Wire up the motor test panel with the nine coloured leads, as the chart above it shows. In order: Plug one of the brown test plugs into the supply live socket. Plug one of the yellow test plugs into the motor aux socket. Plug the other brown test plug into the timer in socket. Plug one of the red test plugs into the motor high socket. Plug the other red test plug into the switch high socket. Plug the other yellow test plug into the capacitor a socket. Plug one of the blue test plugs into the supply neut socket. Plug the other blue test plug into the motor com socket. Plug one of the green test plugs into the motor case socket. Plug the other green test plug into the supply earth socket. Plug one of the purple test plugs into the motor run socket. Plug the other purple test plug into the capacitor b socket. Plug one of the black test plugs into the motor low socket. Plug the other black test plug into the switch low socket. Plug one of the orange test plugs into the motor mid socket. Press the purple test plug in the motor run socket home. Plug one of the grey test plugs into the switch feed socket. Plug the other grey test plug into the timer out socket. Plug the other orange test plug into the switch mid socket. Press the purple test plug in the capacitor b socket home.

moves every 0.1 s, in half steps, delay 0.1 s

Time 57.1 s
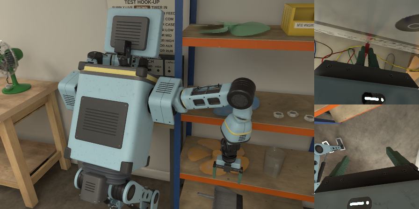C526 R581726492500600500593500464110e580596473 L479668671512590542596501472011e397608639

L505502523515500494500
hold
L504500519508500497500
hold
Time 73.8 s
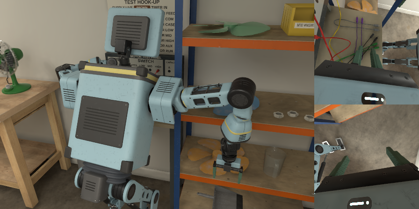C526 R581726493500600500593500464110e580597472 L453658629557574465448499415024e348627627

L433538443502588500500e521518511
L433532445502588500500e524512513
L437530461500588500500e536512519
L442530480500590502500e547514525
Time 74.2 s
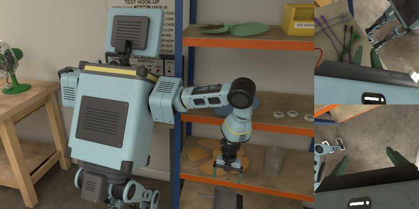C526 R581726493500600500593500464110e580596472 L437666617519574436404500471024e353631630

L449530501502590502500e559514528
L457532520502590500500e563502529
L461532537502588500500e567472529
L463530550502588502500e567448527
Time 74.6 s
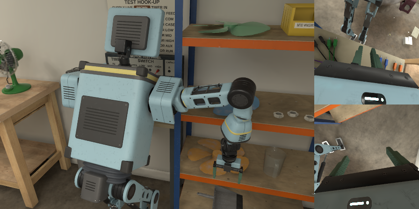C526 R581726493500600500593500464110e580597473 L428672619481574435404501529024e366630636

L461528547502588500500e558438520
L462528541502586500500e549432513
L482518560502560500500e551434509
L508508588502528500500e561448508
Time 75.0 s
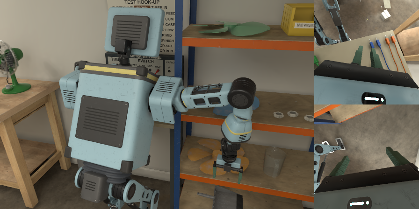C526 R581726493500600500593500464110e580597472 L420678629447574459439500579024e378617639

L519502581502510500500e550468505
L515500554e530488502
L508500527
L504502513
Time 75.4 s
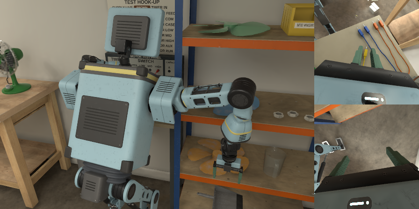C526 R581726493500600500593500464110e580596472 L423679644444574463445500583024e386613640

hold
hold
L500500500
hold
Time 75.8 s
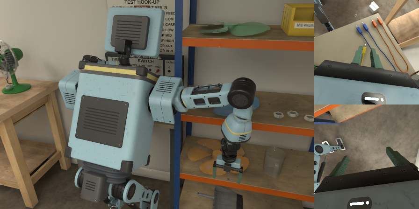C526 R581726493500600500593500464110e580597472 L424679645444574463445500583024e386614640

hold
hold
hold
L496520497
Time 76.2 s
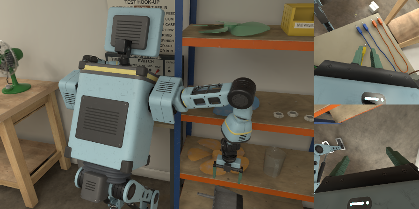C526 R581726493500600500593500464110e580597472 L424679645444574463445500583024e386614640

L493540493
L491556491500502498500
L491560493
L493552495e506522503
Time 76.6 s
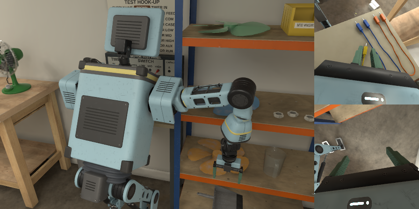C526 R581726493500600500593500464110e580597472 L422689643444575464446500584024e385620640

L496534497
L500514498
hold
L500502500
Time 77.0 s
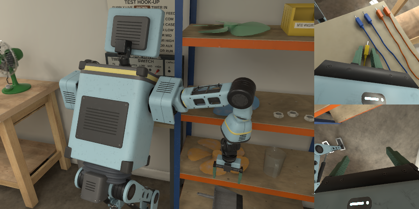C526 R581726493500600500593500464110e580596473 L422694643444575464446500584024e386621640

L500502500500500500476
hold
hold
hold
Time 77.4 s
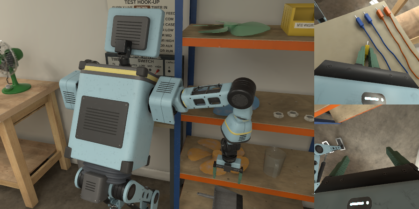C526 R581726493500600500593500464110e580596473 L422694642444575464446500584011e386621640

hold
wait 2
L494486487
L488470466
L481466433
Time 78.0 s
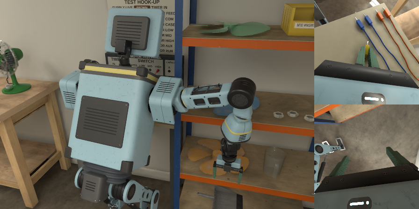C526 R581726493500600500593500464110e580597473 L421691639444575464446500584011e383619640

L476466410e457476492
L488440424498488500500e463464489
L507414448498472502500e471458490
L530422456500446500500e473468490
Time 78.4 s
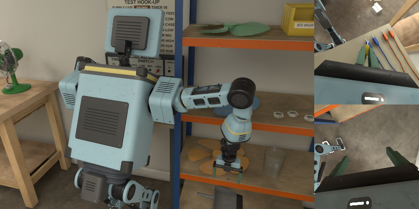C526 R581726493500600499593500464110e580596472 L419677623450575457434500576011e375612638

L546452446498424502500e467488492
Re500498500 L557460451498412500500e463486487
L564468462498410500500e458488484
L569466483498410500500e460492484
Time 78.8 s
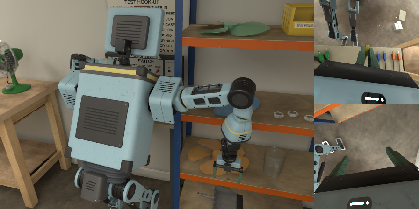C526 R581726493500600499593500464110e580597473 L430670614480575437405500530011e367609635

L574464502500410500500e458488482
L580466519500410500500e464484483
L583468529498408500500e468486484
L587464544500408498500e478480485
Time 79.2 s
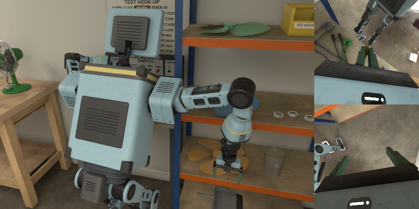C526 R581726493500600500593500464110e580596473 L448661617528575440410499457011e360606632

L589466556500410498500e487476488
L592466567500410498500e501468492
L591468573502412498500e516468498
L583470560502418500500e527458498
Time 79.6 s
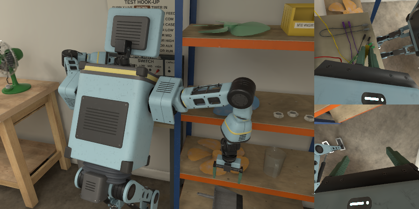C526 R581726493500600500593500464110e580596473 L465655629556575465447499415011e361600631

L575470544500422498500e536436491
L562474531502432498500e549412480
L548478519502446500500e556406473
L539482513500456500500e563404464
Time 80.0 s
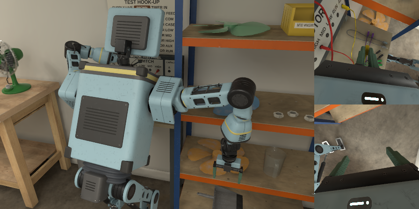C526 R581726493500600500593500464110e580596473 L479650636566575496494500400011e370584627

L535484511500460498500e573400451
L531484510502460500500e571416451
L527486506502466502500e552452471
L526488505500470500500e538478487
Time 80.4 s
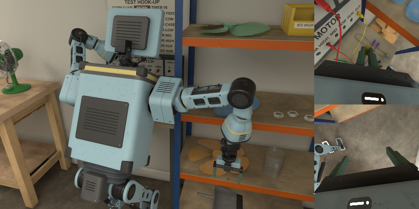C526 R581726493500600500593500464110e580596473 L486646637564575516524500403011e384568619

L525490507498470498500e533486492
L525490507500470498500e533490494
L524488505500470500500e533494496
L527486506500466500500e534502503
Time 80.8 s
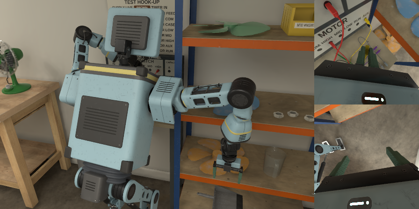C526 R581726493500600500593500464110e580596473 L491644639560574528542500409011e391565617

L545480510500448500500e561510508
L562474516500428500500e595520511
L574468520502416500500e622534508
L576470522502416498500e632550506
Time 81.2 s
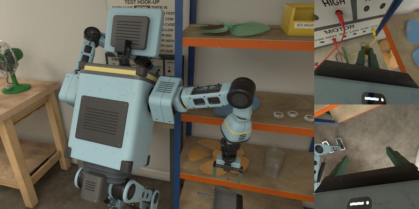C526 R581726493500600500593500464110e580597473 L503639642540575554580500440011e410570619

L563484539500434498500e612566511
L548498561500458500500e579562511
L530508563500480500500e546542506
L518506547
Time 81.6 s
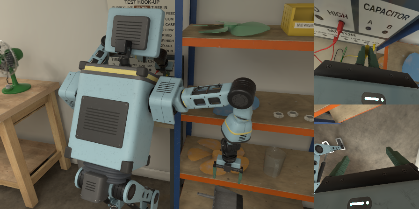C526 R581726493500600500593500464110e580596473 L514637653519575564596500472011e428582621

L506504527
L502502512502500500500
L501502504
hold
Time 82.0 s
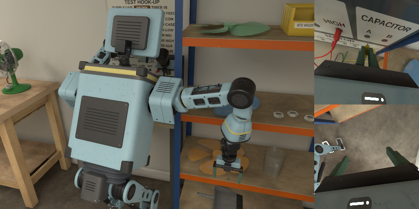C526 R581726493500600500593500464110e580596473 L515638656519574565596500472011e429583621

hold
L500500500
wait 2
L498498502498500500500
L495494505
L493492507
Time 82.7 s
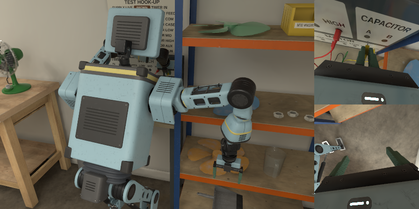C526 R581726493500600500593500464110e580596473 L514637657519575564596500472011e428583622

L493494505
L497496506
L501498510
L503500510
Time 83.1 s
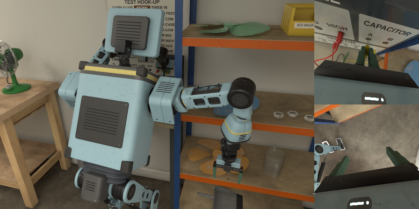C526 R581726493500600500593500464110e580596473 L514637659519575564596500472011e428583622

L503500510
L505500511
L505500511
L503500510
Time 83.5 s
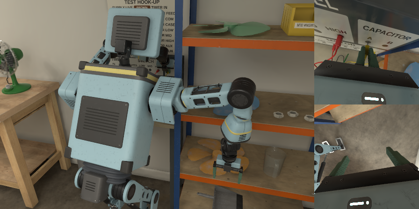C526 R581726493500600500593500464110e580596473 L514637660519575564596500472011e428584622

L504500513
L506500517500500500500
L504500515
L506500517
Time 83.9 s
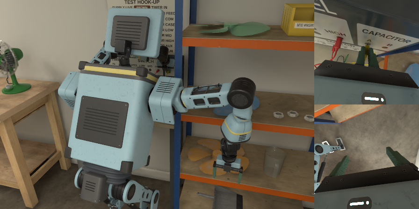C526 R581726493500600500593500464110e580596473 L515636662518576563596500472011e429585622

L505500521
hold
hold
L504500513
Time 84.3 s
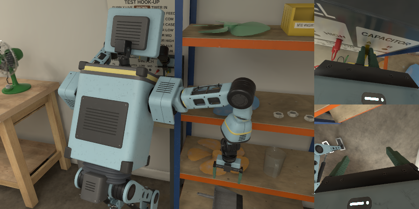C526 R581726493500600500593500464110e580596473 L515637663518576563596500472011e429586623

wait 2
L501500506
L500500500
L500500498
hold
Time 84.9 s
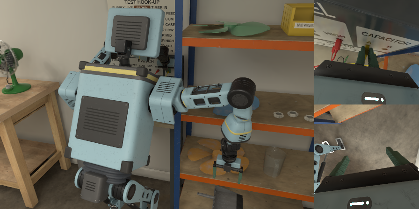C526 R581726493500600500593500464110e580596473 L515637663518575564596500472011e429585623

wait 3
L498500498
L499500496
hold
hold
L500500498498500500513
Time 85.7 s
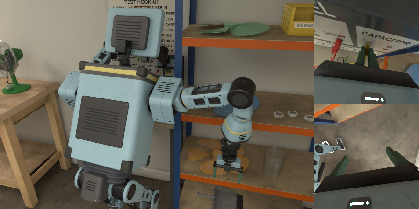C526 R581726493500600500593500464110e580596473 L515637663519575564596500472011e429585623

L499496496e501492496
L494482483
L490464466
L483444443
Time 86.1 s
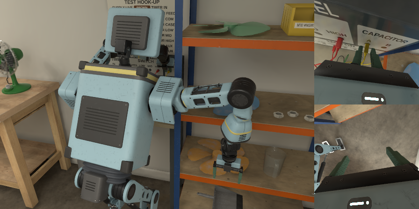C526 R581726493500600500593500464110e580596473 L514633659519575563596500472024e427582621

L475438428500502500500
L460466424500516500500e446480511
L441504429500534502500e413516545
L423532455498558502500e372542564
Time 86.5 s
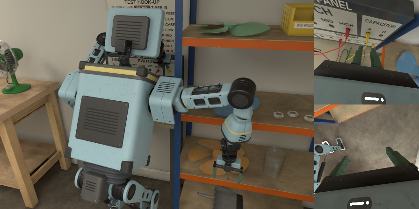C526 R581726493500600500593500464110e580597473 L506626643527575561592500460024e416578624

L412548476498574500500e341554559
L405556483498582500500e324568545
L405554483500584500500e327576523
L415548485500578500500
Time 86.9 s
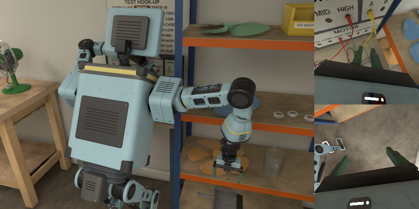C526 R581726493500600500593500464110e580596473 L486636639556575536554500416024e380591633

L427544486498568500500
L433542489498562500500
L435540491500558500500
L437536489500556500500e436546479
